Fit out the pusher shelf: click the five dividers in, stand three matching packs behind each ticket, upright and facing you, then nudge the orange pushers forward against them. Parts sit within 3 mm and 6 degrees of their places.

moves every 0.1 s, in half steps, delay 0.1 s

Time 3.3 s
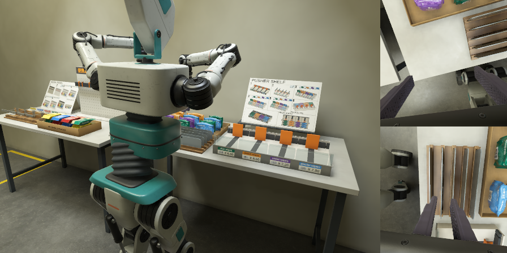C518 R497587586500600500555500584028e542512523 L435568614500600500584500446128e367500580

B552502533
B544501528
B534501522
B522501514
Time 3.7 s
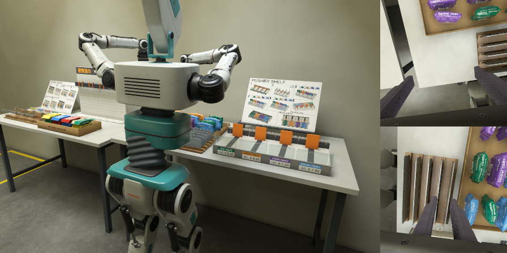C518 R498587609500600499547500588028e549512553 L434568631500600500589500454128e369500591

R499498497 L499498497 B510500506
hold
R502498497
L500500500
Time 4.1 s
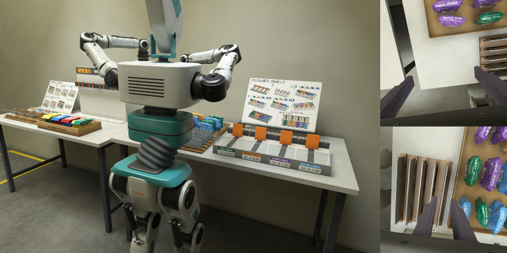C518 R498587613500600500545500589028e550512560 L433568634500600500590500456128e370499594

hold
hold
hold
R503522499
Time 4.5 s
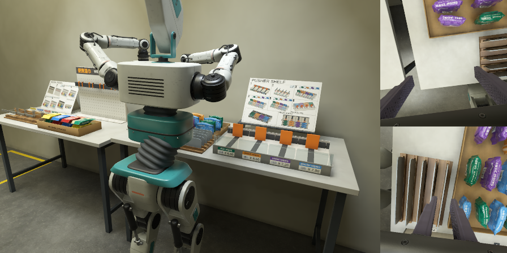C518 R498587613500600500545500589028e550512560 L433568634500600500590500456128e370499594

R504542498
R505548496500502500500
R505540496
R503522499
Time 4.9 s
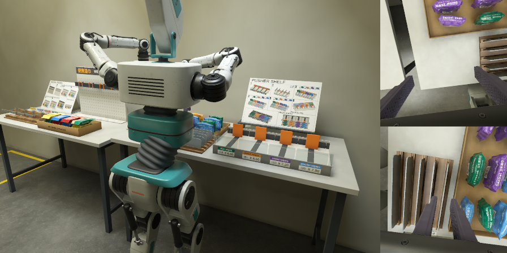C518 R499595613500600500546500589028e552515561 L433568634500600500590500456128e370499594

hold
hold
hold
R510518495
R522538488
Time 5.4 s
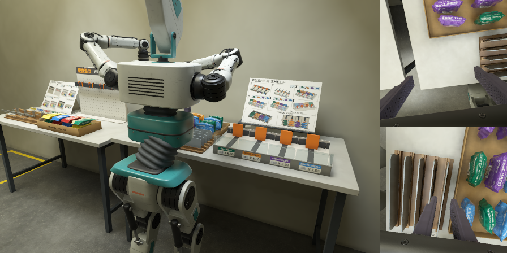C518 R499597613500600500546500589028e552516561 L433568634500600500590500456128e370499594

R533558485
R537568483
R531572484
R520570491
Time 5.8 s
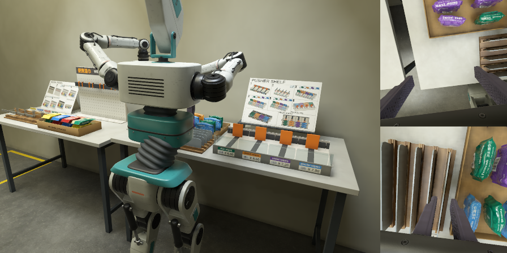C518 R505609610500600500546500589028e558521560 L433568634500600500590500456128e370499594

R509564496
R503560499
R500550500
R500538500e494516506
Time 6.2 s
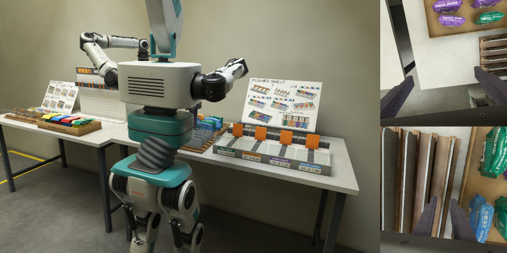C518 R508623608500600500546500589028e560528561 L433568634500600500590500456128e370499594

R500520500e496504502
hold
hold
hold
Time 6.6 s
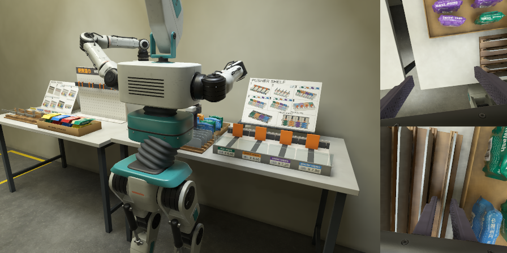C518 R508628608500600500546500589028e559530562 L433568634500600500590500456128e370500594

R500500500500500500472
hold
hold
hold
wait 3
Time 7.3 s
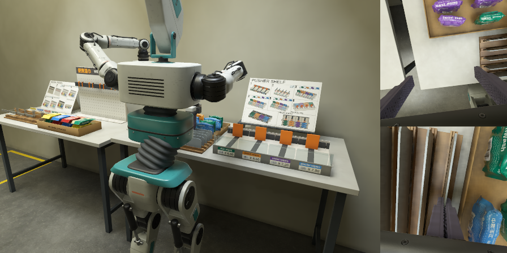C518 R508628608500600500546500589002e559530562 L433568634500600500590500456128e370500594

hold
R499474502
R499444502
R500414500
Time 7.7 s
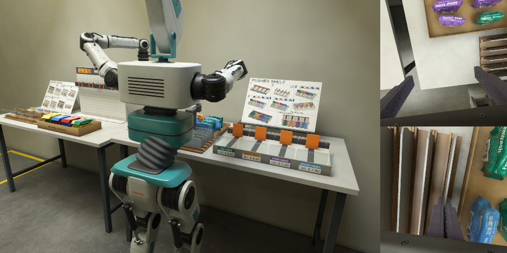C518 R508624608500600500546500589002e559529562 L433568634500600500590500456128e370500594

R502398497500498500500
R514398490500484500500
R531412481500468500500
R545446474498454499500
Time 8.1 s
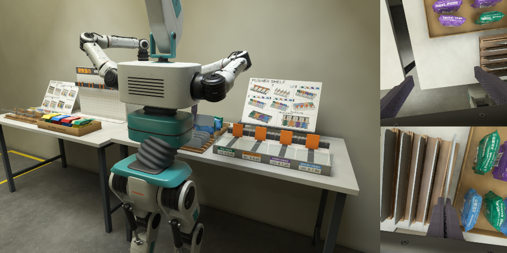C518 R510603607500600501538499592002e562519557 L433568634500600500590500456128e370500594

R553478467498446499500
R554494466498442499500e549500460
R554498466498440499500e547502459
R554498466498440499500e545506458
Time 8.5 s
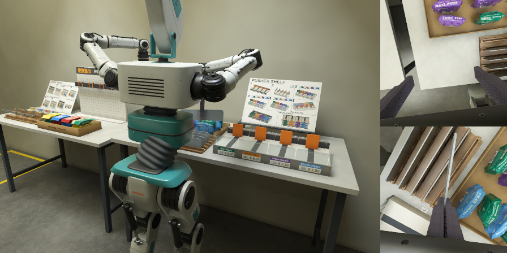C518 R522598600500600501497499600002e573516548 L433568634500600500590500456128e370500594

R554496466500440500500e545508455
R556496467500442500500e544510452
R557496465498442499500e539510453
R556498464498440499500e535508451
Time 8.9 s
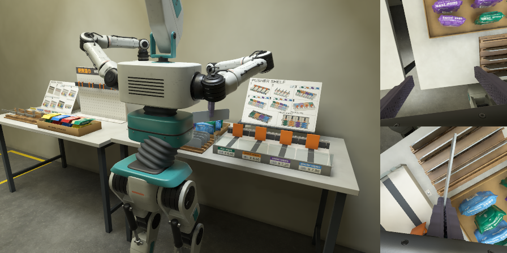C518 R534597592500600501454499589002e583518538 L433568634500600500590500456128e370499594

R553498467498440499500
R553496467498442499500
R550496470498446499500
R538498477500458500500
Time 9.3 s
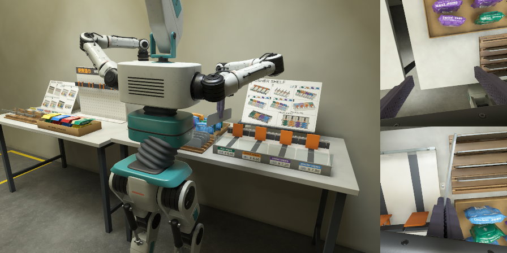C518 R545597586500600500423500564002e591521527 L433568634500600500590500456128e370500594

R527500484500472500500
R512500491500486500500
hold
hold
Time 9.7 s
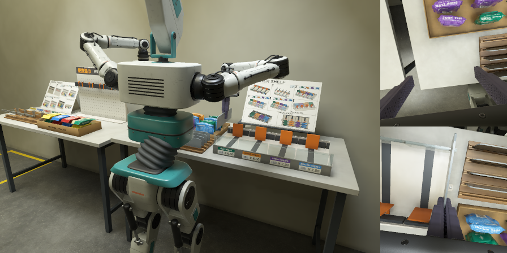C518 R551597582499600500411499545002e594523521 L433568634500600500590500456128e370500594

hold
hold
R502526501
R502554504
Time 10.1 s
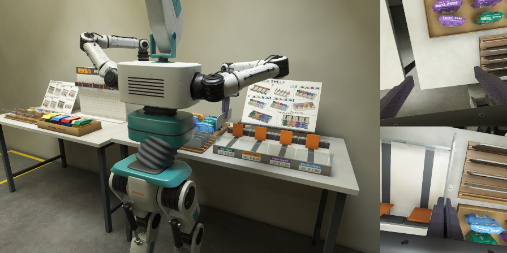C518 R551597582500600500411499545002e594523521 L433568634500600500590500456128e370499594

R502566504
R502564504e500522512
R502558504e497514512
R503548507e497518512
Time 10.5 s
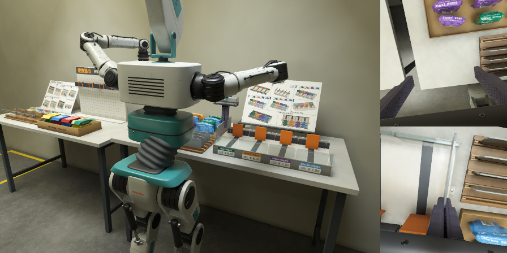C518 R551611583500600500411500545002e594528523 L433568634500600500590500456128e370499594

R503542507501500498500
R501536503
R502522504
hold
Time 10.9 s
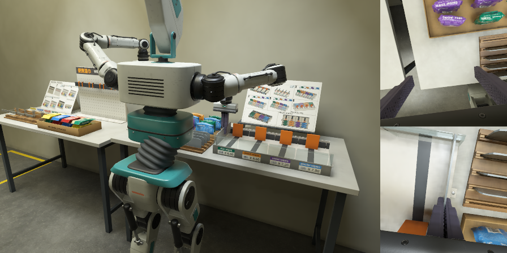C518 R551620583500600500411500545002e594532525 L433568634500600500590500456128e370500594

hold
hold
R502514504
R502528504
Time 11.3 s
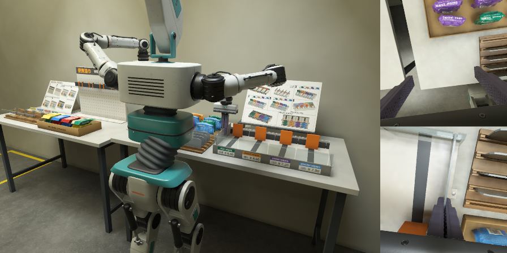C518 R551621584500600499411500545002e594532526 L433568634500600500590500456128e370500594

R502530504
hold
hold
hold
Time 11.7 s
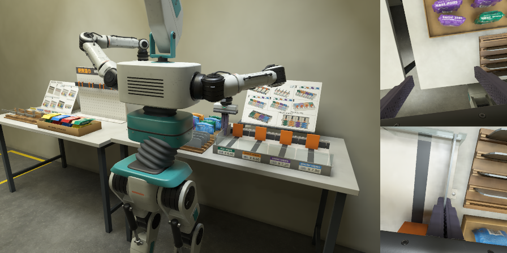C518 R551621583500600499411500545002e594533526 L433568634500600500590500456128e370499594

R502512501
R500498500
R500494500
hold
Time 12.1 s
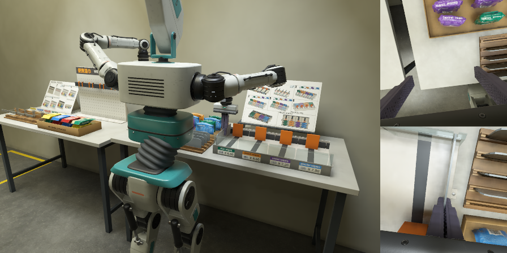C518 R551621583500600499411500545002e594533525 L433568634500600500590500456128e370500594

hold
hold
R500494500501500498526
hold
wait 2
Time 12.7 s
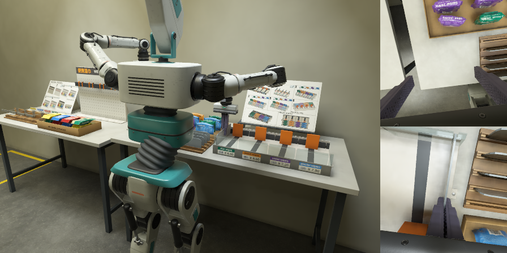C518 R551621583500600499411500545002e594533525 L433568634500600500590500456128e370500594

hold
hold
hold
hold
hold
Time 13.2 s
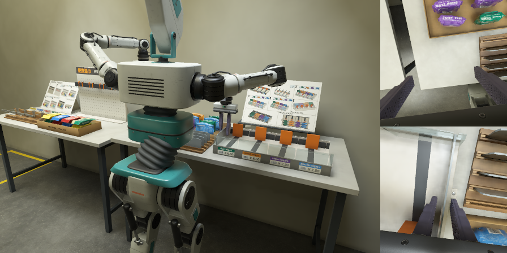C518 R552620583500600500411500545028e594532525 L433568634500600500590500456128e370499594

R500474500
R499444502500502500500
R488416504500510500500
R473406509499520502500e488454509
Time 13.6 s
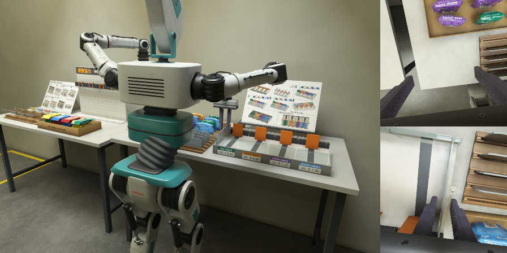C518 R551612584500600500412500547028e594530524 L433568634500600500590500456128e370500594

R451432519500538500500e475456532
R433470524500554500500e465470552
R424492528499560502500e460482560
R423496530499562502500e456482560
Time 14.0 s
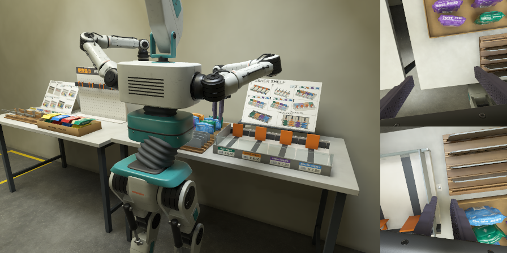C518 R539600588500600500431500572028e589521530 L433568634500600500590500456128e370499594

R424496528500562500500
R424498528500562500500
R424498528502562501500
R424498528502562501500
